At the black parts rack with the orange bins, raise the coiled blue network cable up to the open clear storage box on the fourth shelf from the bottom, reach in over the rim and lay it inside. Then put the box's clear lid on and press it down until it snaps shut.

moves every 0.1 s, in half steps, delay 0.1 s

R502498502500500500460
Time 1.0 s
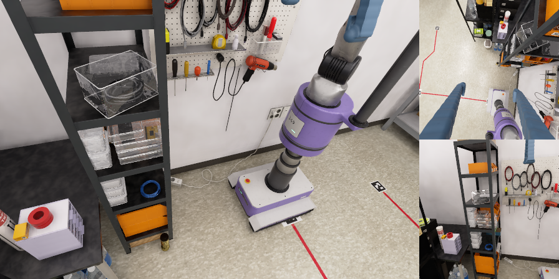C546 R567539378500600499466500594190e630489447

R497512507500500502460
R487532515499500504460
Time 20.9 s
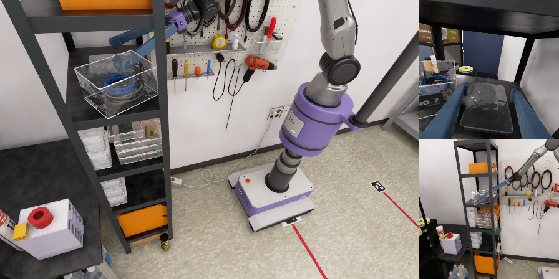C546 R421616467415544469466500594173e592500496

hold
R496508501
R494522503
R494528503
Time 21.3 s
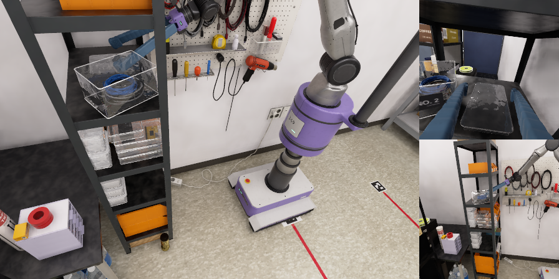C546 R420617467416544469466500594174e591500496

R500522502
R504510501
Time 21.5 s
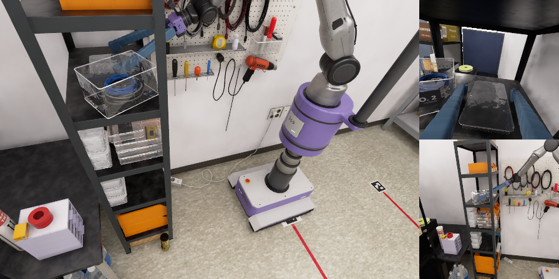C546 R419621467416544469466500594174e589502496

hold
hold
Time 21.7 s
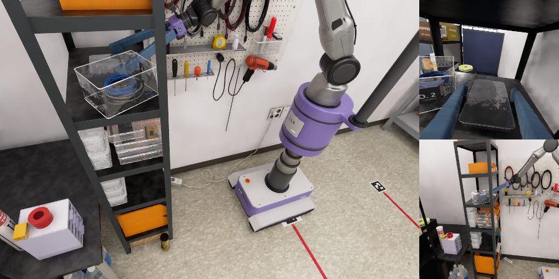C546 R420623467415544469466500594174e588503496

hold
R500496500500500500460
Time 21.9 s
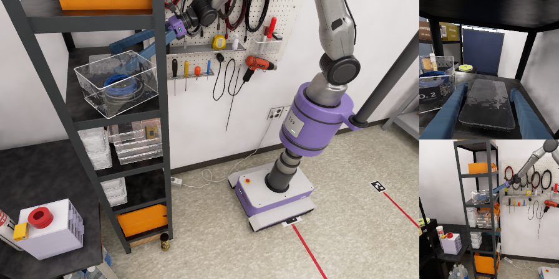C546 R420623467415544470466500594174e588503496

R500496500500500500460
R502496502500500500460
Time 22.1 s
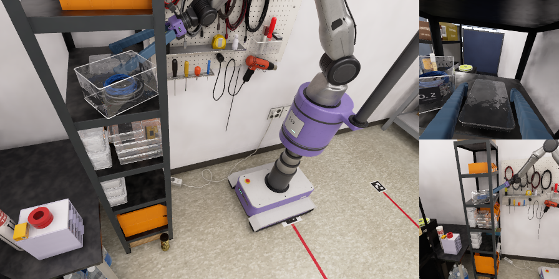C546 R419623467415544470466500594165e588503496

R502496502500500500490
R502496502500500500490
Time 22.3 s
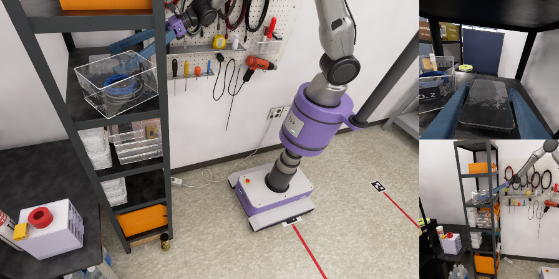C546 R419623467415544470466500594161e588503496

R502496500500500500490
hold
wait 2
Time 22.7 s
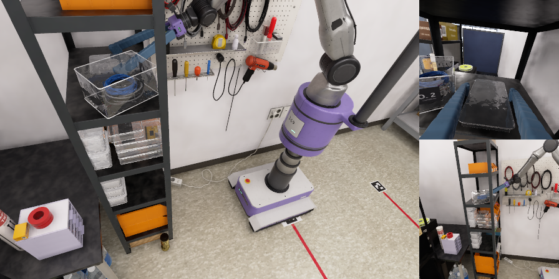C546 R419623467416544470466500594161e588503496

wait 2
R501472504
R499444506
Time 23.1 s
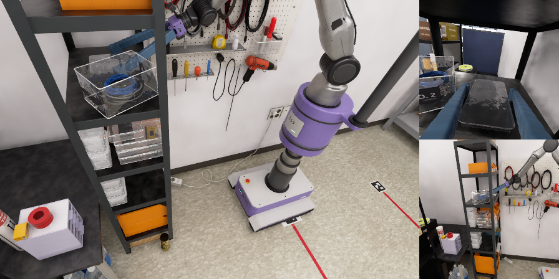C546 R419622467416544470466500594161e588503496

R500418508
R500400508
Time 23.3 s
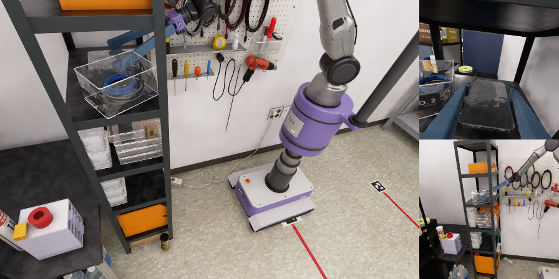C546 R419615468416544469466500594161e591501496

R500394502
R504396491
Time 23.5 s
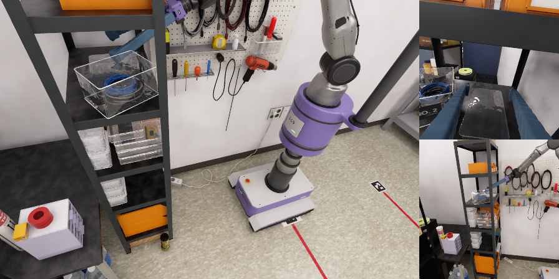C546 R419605468416544469466500594161e596497496

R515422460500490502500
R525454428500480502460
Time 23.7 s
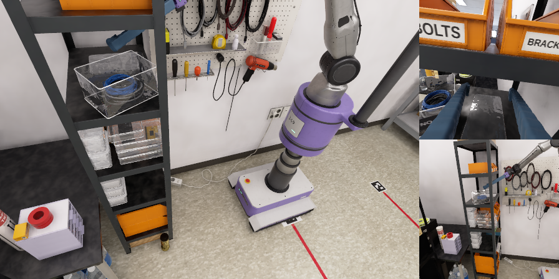C546 R420594466416544469465500594152e601494496

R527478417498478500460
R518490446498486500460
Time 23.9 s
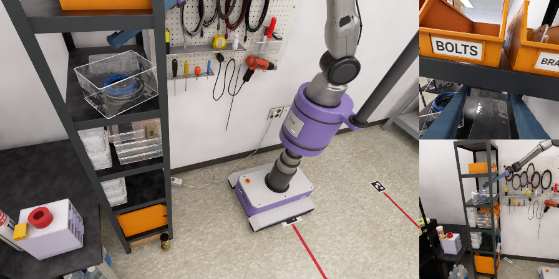C546 R422591458419544462458499591137e603493495

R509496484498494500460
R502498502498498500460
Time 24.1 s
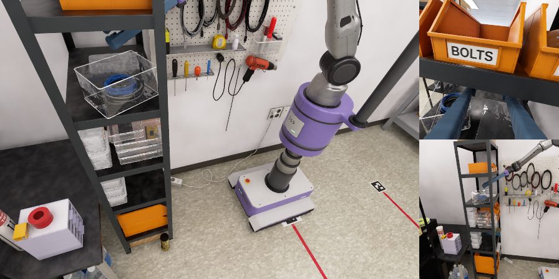C546 R424590453420544460455499589102e604493494

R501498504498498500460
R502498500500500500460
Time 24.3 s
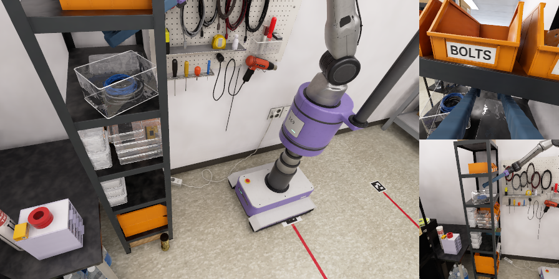C546 R424591453420544459454500589061e604493494

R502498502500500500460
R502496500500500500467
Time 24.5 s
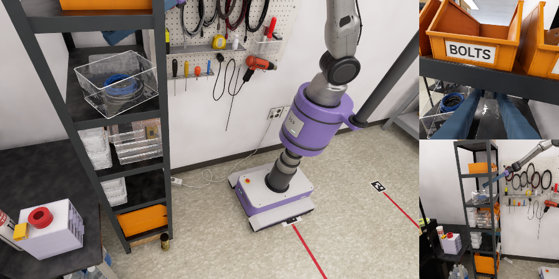C546 R424591453420544459454500589019e603493494

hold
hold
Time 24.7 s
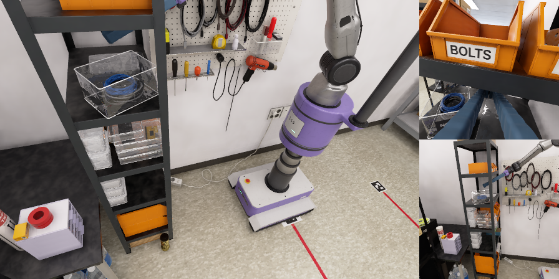C546 R424591453420544459454500589000e603493494

hold
R494506522502504498540
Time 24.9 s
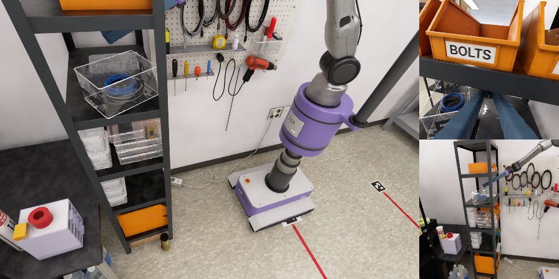C546 R424591453420544459454500589000e603493494

R486518543503510495540
R482528554503514493540
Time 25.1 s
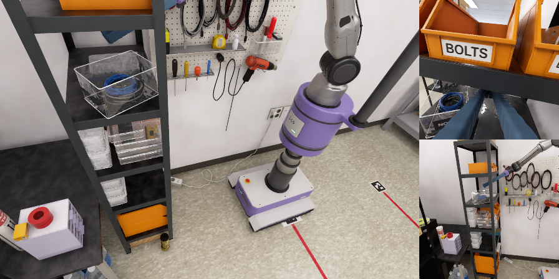C546 R423592456420545461456500590005e603493494

R484532554503514493540
R487540545503512495540
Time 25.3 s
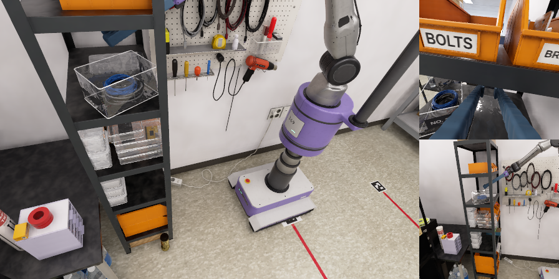C546 R421596462419548465460500592047e601494495

R490550533502508498540
R497556515502504498540
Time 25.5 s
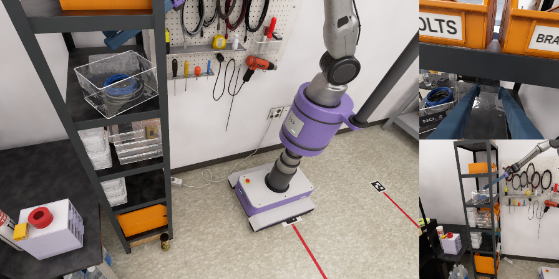C546 R419601467419550468464500593086e599495496

R501556504502502500540
R504554499500502500540
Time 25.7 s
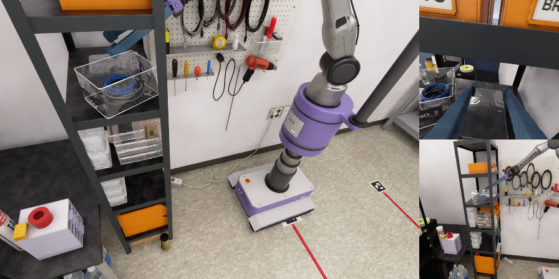C546 R418608468419550469464500593122e596497496

R502550500500502500540
R502544500500500500526
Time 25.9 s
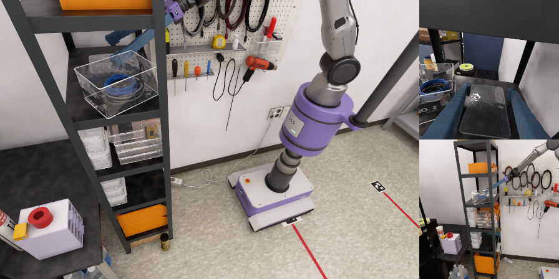C546 R419614468419550470465500594157e594499496

R504536497
R502530500
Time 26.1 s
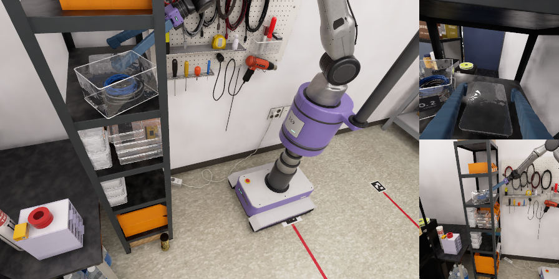C546 R419619467419550470465500594177e591500496

R502524500
R504514501
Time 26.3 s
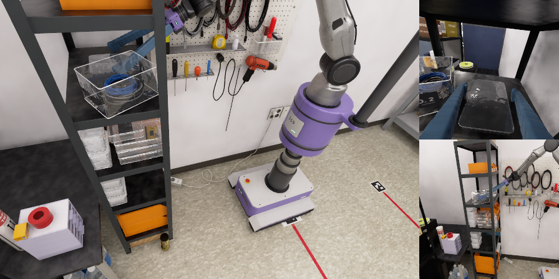C546 R418622467419550470465500594177e589502496

hold
hold
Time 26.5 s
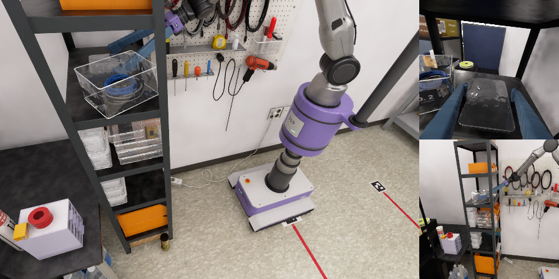C546 R419623467419550469465500594177e588502496

hold
R502496500502500500460
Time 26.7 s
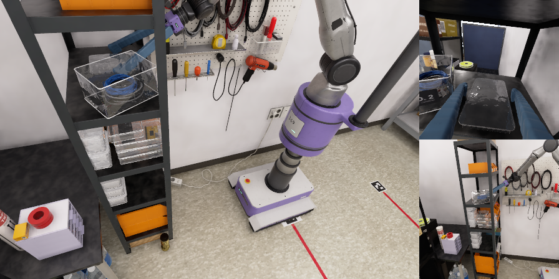C546 R419623468419550470465500594177e588502496

R502496500502500500460
R500498500500500500460
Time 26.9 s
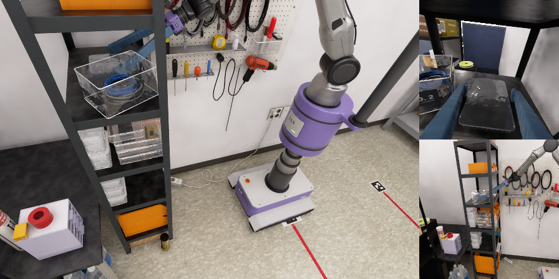C546 R419623467419550470465500594175e589502496

R498500502500500500460
R500500502500500502490
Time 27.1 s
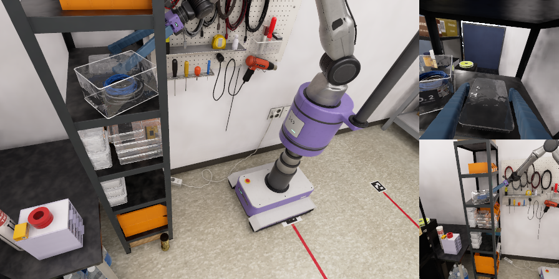C546 R419623467419550470465500594160e589502496

R502500500500500502490
R502500500500500500490
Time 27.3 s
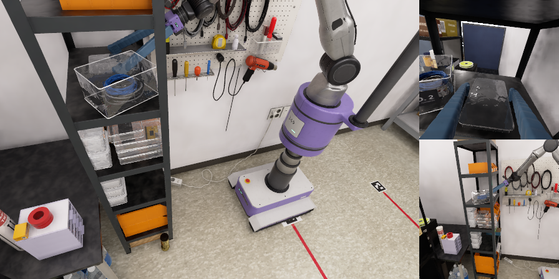C546 R419623467419550470465500594160e589502496

hold
hold
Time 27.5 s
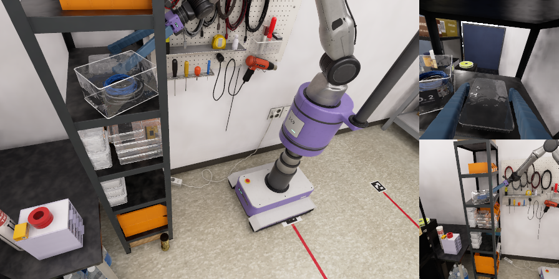C546 R419623467419550470465500594160e589502496

hold
hold
R500484500
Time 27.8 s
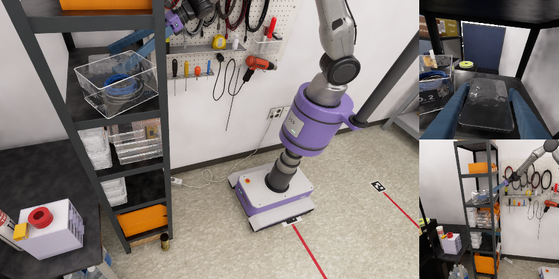C546 R419623467419550470465500594160e589502496

R500468500
R502456502
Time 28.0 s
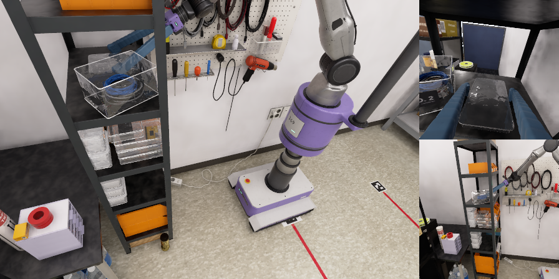C546 R418622467419550470465500594160e589502496

R504454501
R502458502
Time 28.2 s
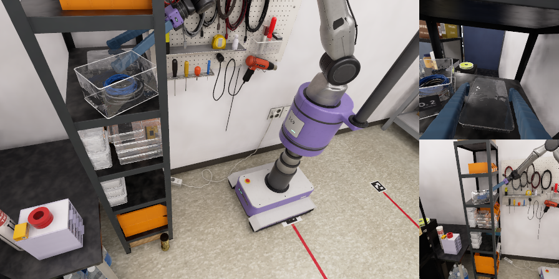C546 R419618467419550470465500594160e591501496

R500466500
R502478500
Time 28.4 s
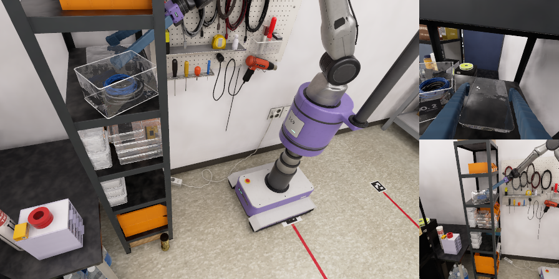C546 R419613467419550470465500594160e593499496

hold
R502494500500500502500
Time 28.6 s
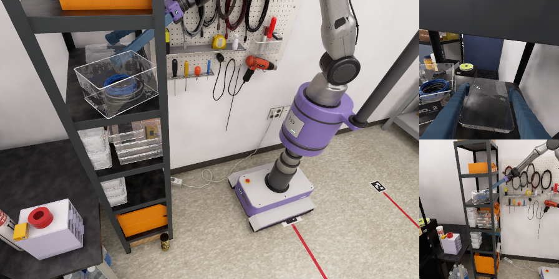C546 R419612467419550470465500594160e594499496

hold
hold
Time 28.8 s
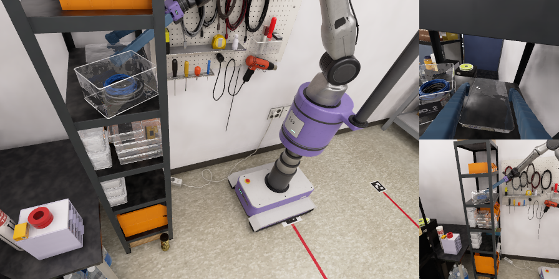C546 R419612467419550470465500594160e594498496

R502472502
R502446502
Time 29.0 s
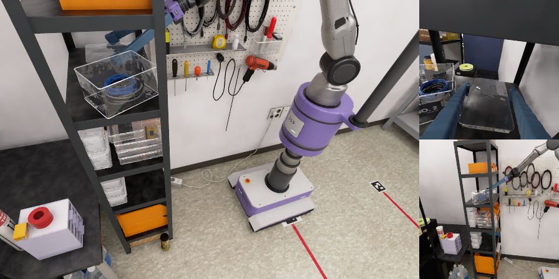C546 R419612467419550470465500594160e594498496

R504420501
R505408495
